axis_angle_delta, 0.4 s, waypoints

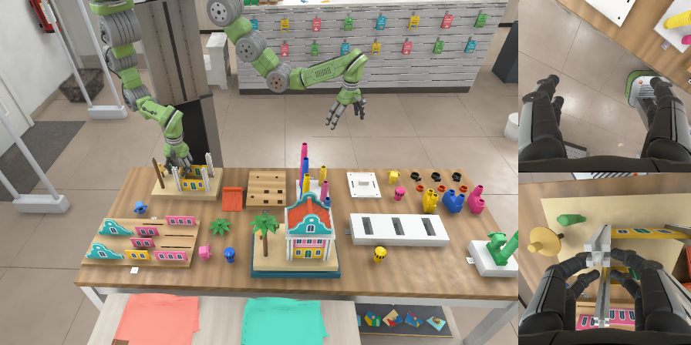R 311 -155 96, -3 -7 -100, 50 86 -7, 16, tips 18 -16 146, 18 16 147, -18 16 146, -18 -16 147. L 464 538 202, 0 0 -100, 0 -100 0, 126, tips 18 74 147, 18 -74 147, -18 -74 147, -18 74 147. Base. Camera 1361 -267 986, -67 30 -68, 44 90 -4

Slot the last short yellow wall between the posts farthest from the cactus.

right position: 0.9 -0.4 9.0; rotation: 0.82 -0.02 -0.57 0.4; gripper: 1.6; thumb: 0.0 0.0 0.0; index: 0.0 0.0 0.0; middle: 0.0 0.0 0.0; ring: 0.0 0.0 0.0
left position: 0.0 0.0 0.0; rotation: 0.65 -0.76 0.02 0.1
base: 0.0 0.0 0.0
